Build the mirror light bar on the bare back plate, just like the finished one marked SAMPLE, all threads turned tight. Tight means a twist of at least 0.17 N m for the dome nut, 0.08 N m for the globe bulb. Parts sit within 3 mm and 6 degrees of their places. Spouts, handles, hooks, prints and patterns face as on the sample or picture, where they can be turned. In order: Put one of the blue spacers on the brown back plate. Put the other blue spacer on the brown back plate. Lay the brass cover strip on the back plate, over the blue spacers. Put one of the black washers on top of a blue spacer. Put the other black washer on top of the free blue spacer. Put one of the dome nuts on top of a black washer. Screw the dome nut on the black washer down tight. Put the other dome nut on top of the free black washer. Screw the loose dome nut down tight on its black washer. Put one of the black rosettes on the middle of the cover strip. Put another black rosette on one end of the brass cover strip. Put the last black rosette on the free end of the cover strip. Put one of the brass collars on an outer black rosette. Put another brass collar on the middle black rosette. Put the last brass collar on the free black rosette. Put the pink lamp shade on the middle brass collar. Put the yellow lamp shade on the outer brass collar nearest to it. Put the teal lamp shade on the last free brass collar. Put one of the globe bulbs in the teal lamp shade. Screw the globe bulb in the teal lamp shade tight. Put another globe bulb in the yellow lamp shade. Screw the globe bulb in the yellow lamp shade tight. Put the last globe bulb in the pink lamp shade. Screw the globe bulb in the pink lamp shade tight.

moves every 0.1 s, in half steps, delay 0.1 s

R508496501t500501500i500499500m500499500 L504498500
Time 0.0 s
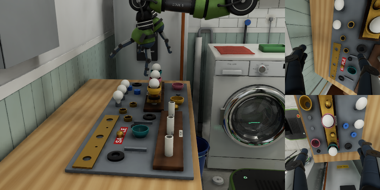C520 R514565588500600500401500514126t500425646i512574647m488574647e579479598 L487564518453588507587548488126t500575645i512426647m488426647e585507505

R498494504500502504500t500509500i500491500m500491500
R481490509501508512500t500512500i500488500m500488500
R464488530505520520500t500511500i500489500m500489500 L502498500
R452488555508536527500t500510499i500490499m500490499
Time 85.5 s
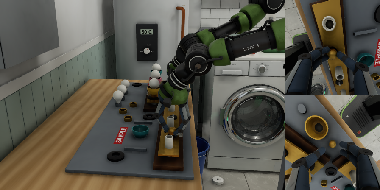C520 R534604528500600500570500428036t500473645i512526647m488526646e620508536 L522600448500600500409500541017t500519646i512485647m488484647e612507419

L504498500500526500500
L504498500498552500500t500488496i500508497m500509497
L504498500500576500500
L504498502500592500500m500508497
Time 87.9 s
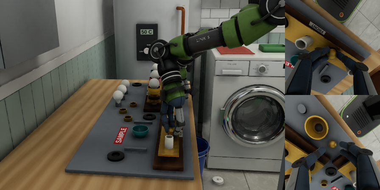C520 R534604528500600500570500428036t500473645i512526647m488526646e620508536 L522601447500600500527500404015t500517645i512485646m488484647e585508429

L500498500500624500500
L500498500500624502500
L500498500500626502500
L500498502500626502500
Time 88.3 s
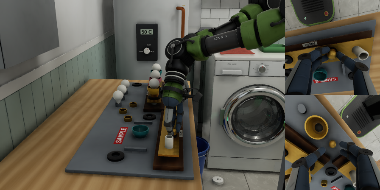C520 R534604528500600500570500428036t500473645i512526647m488526646e620508536 L522601447501600500451500413015t500517645i512485646m488484647e596509424

L500498502500622502500
L502498502500618502500
L502498502502610500500
L502498502502596500500
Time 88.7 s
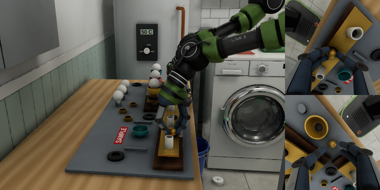C520 R534604528500600500570500428036t500473645i512526647m488526646e620508536 L522601448501600499404501471015t500517645i512485646m488485646e606508418

L502498502502584502500
L502498502502562504500
hold
hold
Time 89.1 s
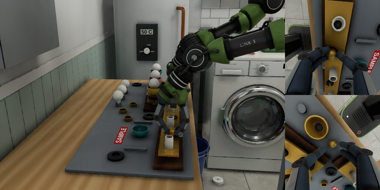C520 R534604528500600500570500428036t500473645i512526647m488526646e620508536 L521601448500600500402500519015t500517645i512485646m488485646e611507418

L502498500500502500500
hold
hold
hold
hold
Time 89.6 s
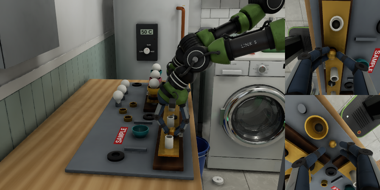C520 R534604528500600500570500428036t500473645i512526647m488526646e620508536 L521601448500600500402500521015t500517645i512485646m488484647e612507418

hold
L502498502
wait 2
Lt500492497i500506498m500507497
Lt500498499i500502499m500502499
Lt500501500i500499500m500499500
L502498502500496500500t500502500i500498500m500498500
L504498502500472500500t500503500i500497500m500497500
L504498500500446498500t500504500i500496500m500495500
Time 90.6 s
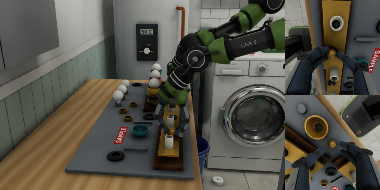C520 R534604528500600500570500428036t500473645i512526647m488526646e620508536 L521601448500600500402500520019t500519646i512483646m488483647e612507418

L504500498500422500500t500507500i500493500m500493500
L500500498500406502500
L498498500500394502500t500503500i500496500
L498496500500384502500
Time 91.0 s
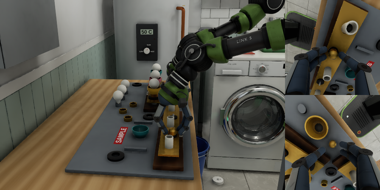C520 R534604528500600500570500428036t500473645i512526647m488526646e620508536 L522601448501600500402501479031t500525646i512477646m488477647e609508417

L500498500500378500500
L502498500500374500500
L502498500498374500500
L502498500498374500500
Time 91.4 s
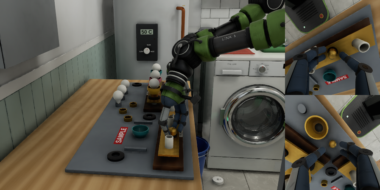C520 R534604528500600500570500428036t500473645i512526647m488526646e620508536 L522601448500600501443501418033t500526646i512476647m488475647e599509422

L504500500500374498500
L504500500500374498500
L504498500500374498500
L502498500500374498500
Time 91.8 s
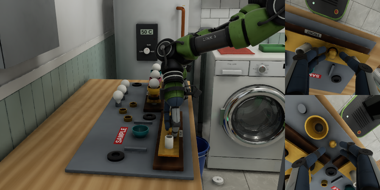C520 R534604528500600500570500428036t500473645i512526647m488526646e620508536 L522601448499600500518500402033t500526646i512476647m488475647e588508428

L502498500500376498500
L502498500500376498500
L502498500500376500500
L502498498500374500500
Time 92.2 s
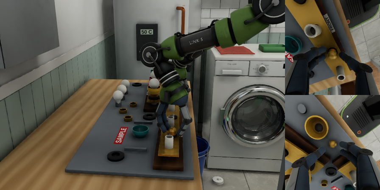C520 R534604528500600500570500428036t500473645i512526647m488526646e620508536 L522601448500600500582500443033t500526646i512476647m488475647e580507430

L502498500500374500500
L502498500502374500500
L502500500502376500500
L502500500502376500500
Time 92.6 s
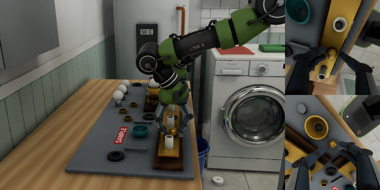C520 R534604528500600500570500428036t500473645i512526647m488526646e620508536 L522601448500600500598501519033t500526646i512476647m488475647e581507427

L502500500500374500500
L502498500500374500500
L502498500500374500500
L502498500502376500500
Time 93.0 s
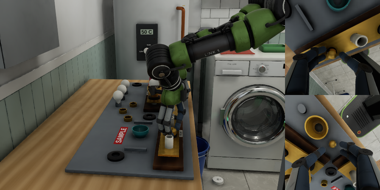C520 R534604528500600500570500428036t500473645i512526647m488526646e620508536 L522601448500600499556501583033t500526646i512476647m488475647e590508424

L502500500502376502500
L502500500500376502500
L502498500500378502500
L502498500500384502500
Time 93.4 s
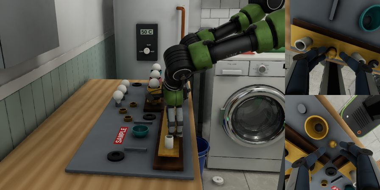C520 R534604528500600500570500428036t500473645i512526647m488526646e620508536 L522601448501600500481501598033t500526646i512476647m488475647e603508423

L502500500500392502500
L502500500500404502500
L500498500500416502500
L500498502502442502500
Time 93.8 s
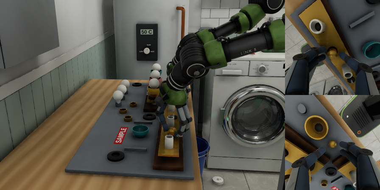C520 R534604528500600500570500428036t500473645i512526647m488526646e620508536 L522601448501600499423501563033t500526646i512476647m488475647e611507420

L500498502502470502500
hold
hold
hold
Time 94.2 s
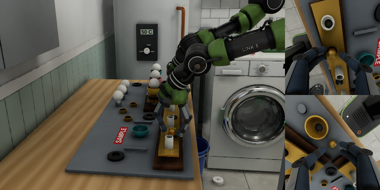C520 R534604528500600500570500428036t500473645i512526647m488526646e620508536 L522601448500600500409500541033t500526646i512476647m488475647e612507419

Lt500498500i500501500m500502500
Lt500494500i500505500m500505500
hold
Lt500494500i500505500m500505500
Lt500494500i500505500m500505500
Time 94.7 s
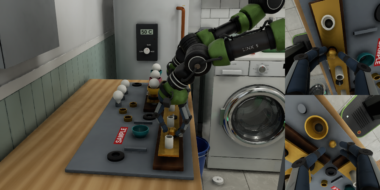C520 R534604528500600500570500428036t500473645i512526647m488526646e620508536 L522601448500600500409500541026t500522646i512479647m488479647e612507419

Lt500494500i500505500m500505500
Lt500499500i500505500m500505500
Li500500499m500502500
Lt500494498i500503499m500503499
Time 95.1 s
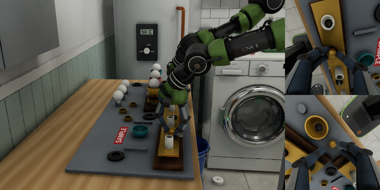C520 R534604528500600500570500428036t500473645i512526647m488526646e620508536 L522601448500600500409500541019t500519646i512483647m488484647e612507419

Lt500489496i500505498m500505498
Lt500486495i500508498m500507497
L502500500498518500500i500508497m500507497
L504498498498542500500
L504498498500568500500i500508497
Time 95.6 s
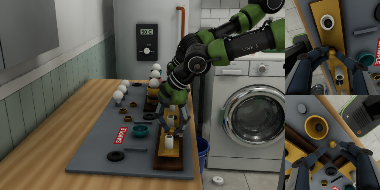C520 R534604528500600500570500428036t500473645i512526647m488526646e620508536 L521601448500600500410500544016t500516646i512483646m488485646e612507419

L504498498500586500500
L504498500502598500500
L504498500502608500500
L502498498502618500500
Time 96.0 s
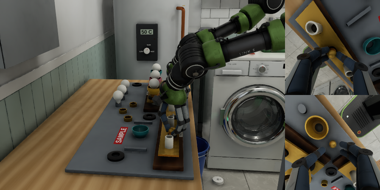C520 R534604528500600500570500428036t500473645i512526647m488526646e620508536 L522601448500600499441501581015t500517646i512484646m488485646e609508421

L502498498502624500500
L502498498500626500500
L502498498500626498500
L502498498500628498500
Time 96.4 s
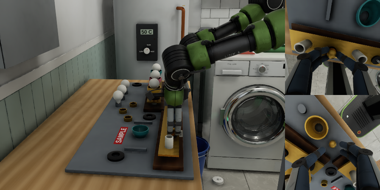C520 R534604528500600500570500428036t500473645i512526647m488526646e620508536 L522601448499600499512501599015t500517646i512484646m488485646e599509423

L502498498500628498500
L502498498500626498500
L500498498498626498500
L500498498498626498500
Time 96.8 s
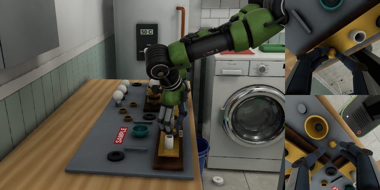C520 R534604528500600500570500428036t500473645i512526647m488526646e620508536 L522601448499600500579501562015t500516645i512483646m488485646e586508425

L500498500498626498500
L500498500498626500500
L500498500498628500500
L500498500498628500500
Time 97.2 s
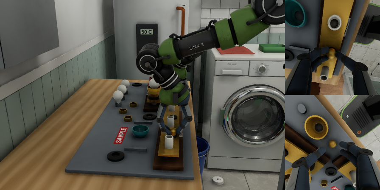C520 R534604528500600500570500428036t500473645i512526647m488526646e620508536 L522601448499600500599501488015t500516645i512483646m488484646e580507428

L500498500498628500500
L500498502498626500500
L500498502498626500500
L500498502498628500500
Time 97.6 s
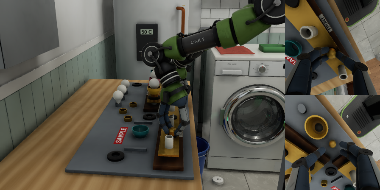C520 R534604528500600500570500428036t500473645i512526647m488526646e620508536 L522601447500600500561500421015t500516645i512483646m488484646e583508430

L502498502500628500500
L502498502500628500500
L502498502500628502500
L502498502500628502500
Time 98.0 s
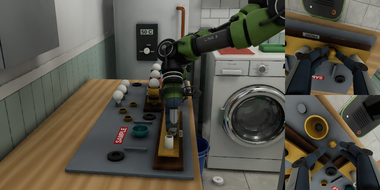C520 R534604528500600500570500428036t500473645i512526647m488526646e620508536 L522601447501600500487500401015t500516645i512484646m488484646e592509426

L504498502500628502500
L504498502500626502500
L504498502500622502500
L504500502500616502500
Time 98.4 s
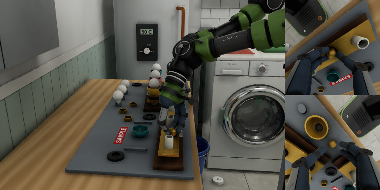C520 R534604528500600500570500428036t500473645i512526647m488526646e620508536 L521601448501600500421501439015t500517646i512484646m488485646e603508420

L504498500502604502500
L504498500502590502500
L504498500502572502500
L504498500500546504500
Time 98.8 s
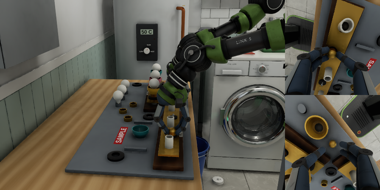C520 R534604528500600500570500428036t500473645i512526647m488526646e620508536 L521601448501600500400501501015t500517646i512484646m488485646e610507418

hold
hold
hold
Lt500489496i500507498
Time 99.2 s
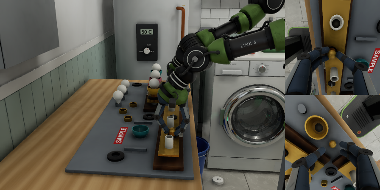C520 R534604528500600500570500428036t500473645i512526647m488526646e620508536 L521601448500600499402500521015t500517646i512484646m488485646e612507418

Lt500495498i500503499m500503499
Lt500501500i500499500m500499500
L502498498500494500500t500502500i500498500m500498500
L502500498500474498500t500503500i500497500m500497500
L502500498500450498500t500503500i500496500m500496500
L502500500500426500500t500507499i500494500m500493500
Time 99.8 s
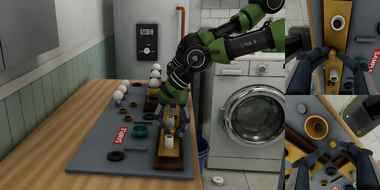C520 R534604528500600500570500428036t500473645i512526647m488526646e620508536 L522601448500600499401500516020t500520646i512482646m488483646e611507418

L500498500500408502500t500506499
L498496500500394504500
L498496500500384502500t500501500i500498500
L500498500500378502500
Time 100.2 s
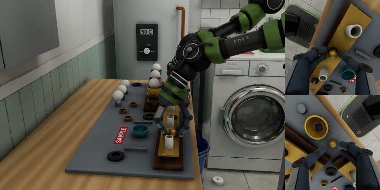C520 R534604528500600500570500428036t500473645i512526647m488526646e620508536 L522601447501600500407501464033t500526645i512477646m488477646e607508418

L500498500500376502500
L502498500500374500500
L502498500500374500500
L504500500500374498500
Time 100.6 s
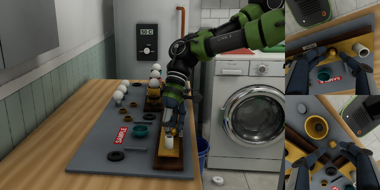C520 R534604528500600500570500428036t500473645i512526647m488526646e620508536 L522601447499600500458500409033t500526645i512476646m488476646e597509423

L504500500500374498500
L504498500500374498500
L504498500500374498500
L502498500500374498500
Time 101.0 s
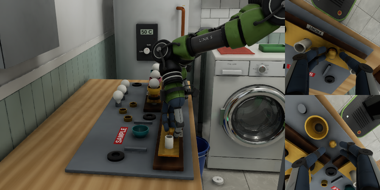C520 R534604528500600500570500428036t500473645i512526647m488526646e620508536 L522601447499600500535500406033t500526645i512476646m488476646e586508429

L502498500500376500500
L502498500500376500500
L504498500500376500500
L502498500502374500500
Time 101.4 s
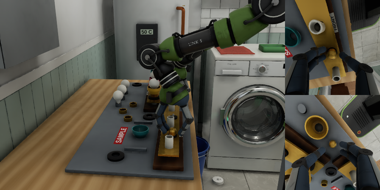C520 R534604528500600500570500428036t500473645i512526647m488526646e620508536 L522601448499600499591500459033t500526645i512476646m488476646e580507429

L500498500502374500500
L502500500502374500500
L502500500500376500500
L502498502500376500500
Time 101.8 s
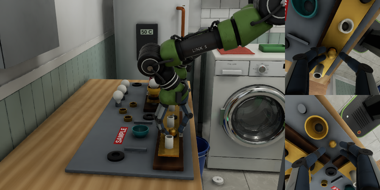C520 R534604528500600500570500428036t500473645i512526647m488526646e620508536 L522601448499600500593501536033t500526645i512476646m488476646e582508426

L502498502502374500500
L502498500502374500500
L502500500502374500500
L502500500500376502500
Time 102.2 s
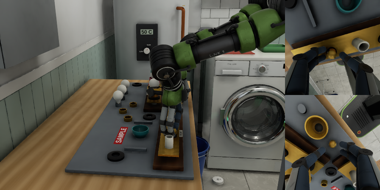C520 R534604528500600500570500428036t500473645i512526647m488526646e620508536 L522601448500600499540500592033t500526645i512476646m488476646e593509424

L502500500500376502500
L502498500500378502500
L502498498500382502500
L502498498500390502500
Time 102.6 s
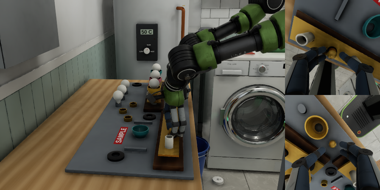C520 R534604528500600500570500428036t500473645i512526647m488526646e620508536 L522601448501600499464501593033t500526645i512476646m488476646e605508422

L500498500500404502500
L500498502500418504500
L498498502500440504500
L500500502500466502500
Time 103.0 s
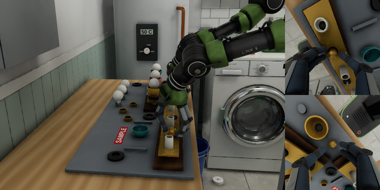C520 R534604528500600500570500428036t500473645i512526647m488526646e620508536 L522601448501600499416501554033t500526645i512476646m488476646e611507420

hold
hold
hold
hold
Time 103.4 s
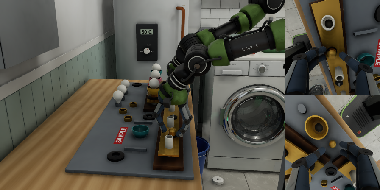C520 R534604528500600500570500428036t500473645i512526647m488526646e620508536 L522601448500600499409500541033t500526645i512476646m488476646e612507419

Lt500496500i500504500m500504500
hold
Lt500496500i500504500
Lt500496500i500504500m500504500
Lt500496500i500504500m500504500
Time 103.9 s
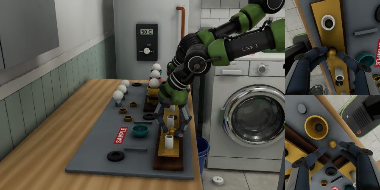C520 R534604528500600500570500428036t500473645i512526647m488526646e620508536 L522601448500600499409500541026t500522645i512479646m488480646e612507419

L502498500t500496500i500504500
Lt500496500i500504500m500504500
Lt500501500i500504500m500504500
Lt500501500i500499500
Lt500497499i500502499m500501500
Lt500491497i500504498m500503498
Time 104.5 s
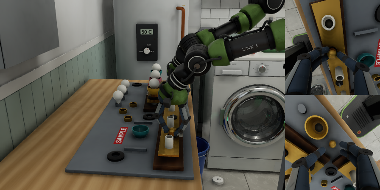C520 R534604528500600500570500428036t500473645i512526647m488526646e620508536 L522601448500600499409501541019t500520646i512483647m488484647e612507419

Lt500489497i500507498m500505498
L502500498500512500500t500492497i500505498
L504498498502536500500t500494498i500506498
L504498498502560500500t500494498
L504498498502582500500t500492497m500505498
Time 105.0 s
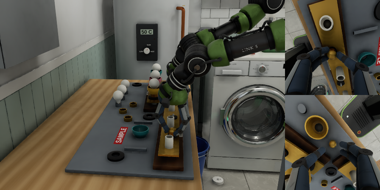C520 R534604528500600500570500428036t500473645i512526647m488526646e620508536 L522601448500600499412501548016t500518645i512484646m488485646e612507419

L504498500500598500500t500490496i500506498m500505498
L502498500502610502500t500489496m500505498
L504498500502620500500
L504498500502624500500i500506498
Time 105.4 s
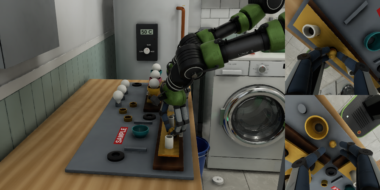C520 R534604528500600500570500428036t500473645i512526647m488526646e620508536 L522601448500600499452501588016t500518645i512485646m488486646e607508422

L504498500500628500500
L504498500500626498500
L504498500500626498500
L504498498500626498500
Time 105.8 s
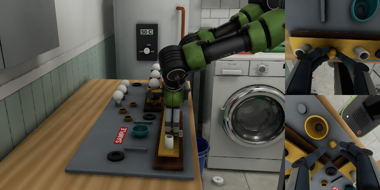C520 R534604528500600500570500428036t500473645i512526647m488526646e620508536 L522601448499600499528501596016t500518645i512484646m488485646e596509424

L504498498500626498500
L504498498500624498500
L502498498500624498500
L502498498500624498500
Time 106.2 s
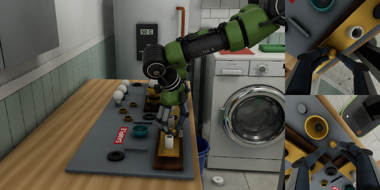C520 R534604528500600500570500428036t500473645i512526647m488526646e620508536 L522601448499600500588501548016t500517645i512484646m488485646e584508426

L502498498498626500500
L502498498498626500500
L502498498498626500500
L502498498500624500500t500491497i500508497m500507497
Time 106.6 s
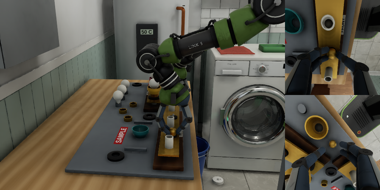C520 R534604528500600500570500428036t500473645i512526647m488526646e620508536 L522601448499600500596501471016t500517645i512484646m488484646e580507429

L502498500500624500500
L502498500498626500500
L502498500498626500500
L502498500498626500500
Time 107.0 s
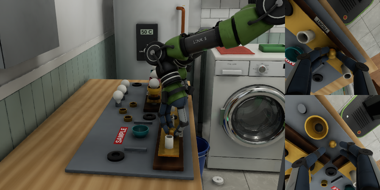C520 R534604528500600500570500428036t500473645i512526647m488526646e620508536 L522601447500600501548501412016t500517645i512484646m488485646e584508429

L502498500500626500500
L502498500500626502500
L502498500500626502500
L502498500500626502500
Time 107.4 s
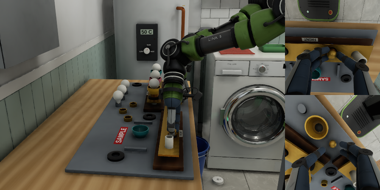C520 R534604528500600500570500428036t500473645i512526647m488526646e620508536 L522601447501600500471500404016t500517645i512484646m488485645e594509425

L502498500502626502500
L502498500502620502500
L504498502502616502500
L504498502502604502500
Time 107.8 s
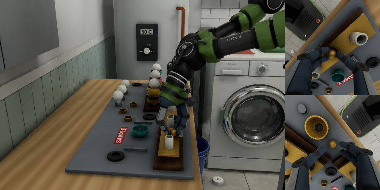C520 R534604528500600500570500428036t500473645i512526647m488526646e620508536 L522601447501600500412501453016t500517645i512484646m488485645e605508419

L504498500502590502500
L504498500502576502500
L502498500502550502500
hold
